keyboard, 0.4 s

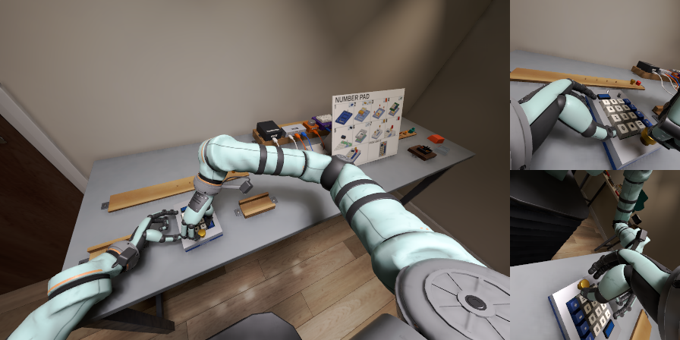R -102 419 200, 1 100 0, -59 1 -81, 27, tips 13 20 104, 20 59 105, 6 59 105. L -181 455 226, 76 50 42, 48 0 -88, 43, tips 16 -2 104, 15 -77 105, 6 -37 61. Base. Camera 490, 6 70 71, 100 -8 0

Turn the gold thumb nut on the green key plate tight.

R> a1 f16 w1 L> x2
